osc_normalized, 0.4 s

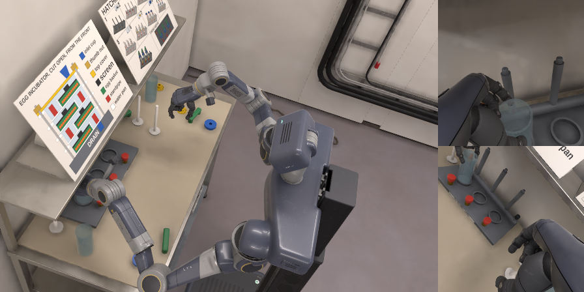R 464 -269 1118, -1 1 -100, 94 34 0, 25, tips 15 19 124, 15 74 125, 7 44 74, -10 40 66, -22 39 59. L 690 67 1004, 20 -49 -85, -98 -13 -15, 33, tips 13 -12 124, 17 -77 126, 6 -44 67, -9 -40 60, -20 -38 54. Base. Camera 184 898 2344, 6 -66 -75, -94 -28 17

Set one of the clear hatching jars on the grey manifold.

[0.000, 0.000, 0.000, 0.000, 0.000, 0.000, 0.49, 0.000, 0.000, 0.000, 0.000, 0.000, 0.000, 0.000, 0.000, 0.000, 0.000, 0.000, 0.000, 0.000, 0.000, 0.000, 0.045, -0.003, -0.024, -0.004, 0.079, 0.000, 0.62, 0.000, 0.000, 0.000, 0.000, 0.000, 0.000, 0.000, 0.000, 0.000, 0.000, 0.000, 0.000, 0.000, 0.000, 0.000, 0.000, 0.000, 0.000]
